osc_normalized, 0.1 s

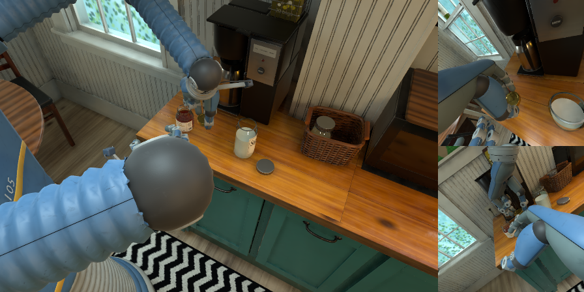R 452 250 1029, -16 88 -45, 98 18 0, 90, tips 27 17 198, 42 133 200, 11 133 199, -19 64 107. L 641 292 1051, 2 -1 -100, -1 -100 1, 52, tips 26 -35 198, 42 -113 199, 11 -113 199, -18 -68 94. Camera 449 -438 1768, 21 62 -76, 96 -29 3

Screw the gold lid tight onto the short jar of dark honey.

[0.000, 0.000, 0.000, 0.000, 0.000, 0.000, -0.17, 0.000, 0.000, 0.000, 0.000, 0.000, 0.000, 0.000, 0.000, 0.000, 0.000, 0.000, 0.000, -0.074, 0.122, 0.017, 0.000, 0.000, 0.000, 0.52, 0.000, 0.000, 0.000, 0.000, 0.000, 0.000, 0.000, 0.000, 0.000, 0.000, 0.000, 0.000]
